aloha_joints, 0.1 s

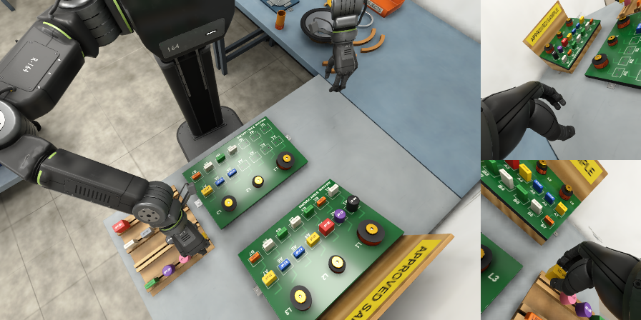R joints 98 49 -122 96 -123 38 -121, 593 -239 73, 0 0 -100, 99 14 0, 12, tips 13 27 104, 19 52 105, 4 51 105, -8 34 50, -18 34 45. L joints 115 102 -120 138 67 -56 27, 382 326 153, 0 0 -100, -97 25 0, 39, tips 12 -14 105, 20 -65 106, 5 -65 105, -8 -33 56, -18 -32 50. Torso joints 743. Base. Camera 658 -136 702, -32 15 -94, 48 88 -2
[1.999, 1.785, -2.088, 2.406, 1.164, -0.979, 0.475, 0.48, 0.012, -0.014, 0.105, 0.020, -0.065, 0.106, 0.005, -0.065, 0.105, -0.008, -0.033, 0.056, -0.018, -0.032, 0.050, 1.708, 0.860, -2.127, 1.669, -2.138, 0.659, -2.107, 0.15, 0.013, 0.027, 0.104, 0.019, 0.052, 0.105, 0.004, 0.051, 0.105, -0.008, 0.034, 0.050, -0.018, 0.034, 0.045, 0.743, 0.000, 0.000, 0.000]

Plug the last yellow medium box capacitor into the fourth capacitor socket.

[2.001, 1.784, -2.086, 2.406, 1.167, -0.981, 0.475, 0.48, 0.012, -0.014, 0.105, 0.020, -0.065, 0.106, 0.005, -0.066, 0.105, -0.008, -0.033, 0.056, -0.018, -0.032, 0.050, 1.725, 0.836, -2.098, 1.858, -2.261, 0.810, -1.898, 0.00, 0.015, 0.046, 0.097, 0.018, 0.042, 0.102, 0.005, 0.042, 0.101, -0.008, 0.034, 0.048, -0.018, 0.034, 0.045, 0.742, 0.000, 0.000, 0.000]
